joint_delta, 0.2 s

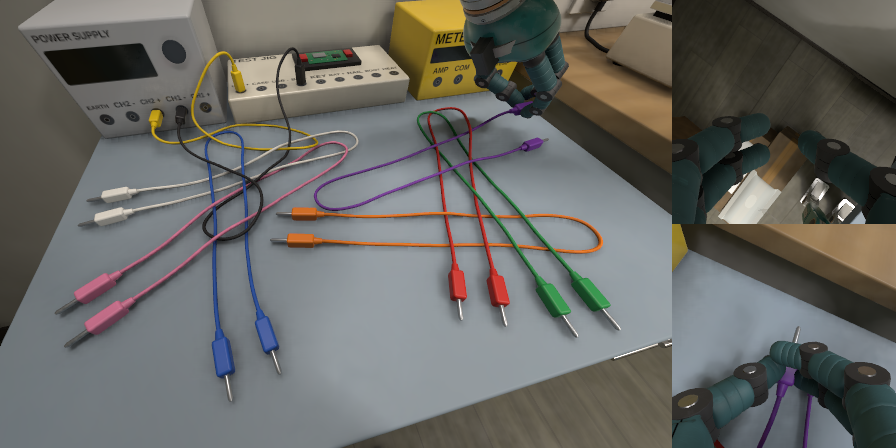R joints 79 53 -90 95 -117 102 35, 458 -348 56, 1 -66 -75, -90 -34 29, 0, tips 0 -8 144, 12 -1 143, -12 13 148. L joints 111 88 -104 108 -92 83 -18, 449 424 239, 13 31 -94, 53 -82 -20, 18, tips 0 18 146, 12 -18 147, -12 -17 147. Torso joints 487. Base. Head -15 52. Camera 181 -19 236, 59 -15 -79, -25 -97 0

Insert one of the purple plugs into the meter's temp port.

R513531500540496483446500t500511495i500498499m500482493 L500500500501500500500499t500500500i500499500m500500500 B500500500 E501500
